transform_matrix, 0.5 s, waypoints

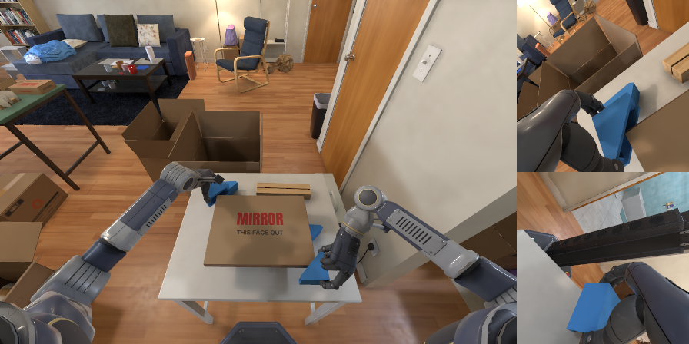R 308 -192 111, 5 51 -86, -100 10 0, 72, tips 16 3 125, 24 90 126, 6 91 125, -10 43 56, -22 42 51. L 584 188 115, 1 -4 -100, -100 6 -1, 72, tips 15 -3 125, 24 -91 126, 6 -90 125, -10 -43 56, -22 -42 51. Base. Head 0 46. Camera 114 0 708, 70 0 -72, 0 -100 0
right matrix: -0.086 -0.995 0.048 0.308 -0.857 0.099 0.506 -0.192 -0.508 0.003 -0.861 0.111; gripper: 0.072; thumb: 0.016 0.003 0.125; index: 0.024 0.090 0.126; middle: 0.006 0.091 0.125; ring: -0.010 0.043 0.056; little: -0.022 0.042 0.051
left matrix: -0.063 -0.998 0.011 0.584 -0.997 0.063 -0.044 0.188 0.043 -0.014 -0.999 0.115; gripper: 0.072; thumb: 0.015 -0.003 0.125; index: 0.024 -0.091 0.126; middle: 0.006 -0.090 0.125; ring: -0.010 -0.043 0.056; little: -0.022 -0.042 0.051
base: 0.000 0.000 0.000
head: 0.000 0.799

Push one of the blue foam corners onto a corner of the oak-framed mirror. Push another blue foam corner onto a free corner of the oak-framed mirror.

right matrix: -0.086 -0.995 0.049 0.313 -0.856 0.099 0.508 -0.180 -0.510 0.001 -0.860 0.111; gripper: 0.060; thumb: 0.016 0.002 0.125; index: 0.024 0.091 0.126; middle: 0.006 0.092 0.125; ring: -0.010 0.043 0.055; little: -0.021 0.041 0.052
left matrix: -0.068 -0.998 0.008 0.574 -0.997 0.067 -0.041 0.164 0.041 -0.011 -0.999 0.115; gripper: 0.058; thumb: 0.017 -0.024 0.124; index: 0.023 -0.080 0.126; middle: 0.005 -0.080 0.124; ring: -0.011 -0.044 0.055
